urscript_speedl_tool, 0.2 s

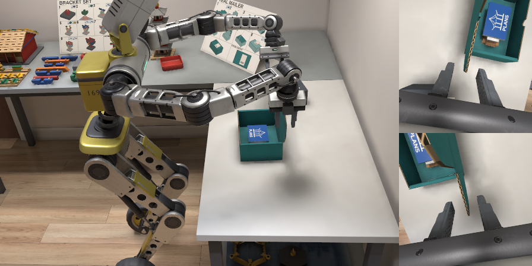R 217 829 1200, 1 99 16, 100 -1 -4, 39. L 229 834 1526, -1 89 -45, -100 1 4, 38. Base. Camera 1017, -5 58 82, 100 8 0

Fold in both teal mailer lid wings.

speedl(in_tool([-0.002, -0.004, 0.010, -0.01, -0.01, 0.00]), a=5) # right
rq_move(252) # right
speedl(in_tool([-0.001, 0.000, 0.006, -0.02, -0.01, 0.01]), a=5) # left
rq_move(255) # left
set_base([0.000, 0.000, 0.00])
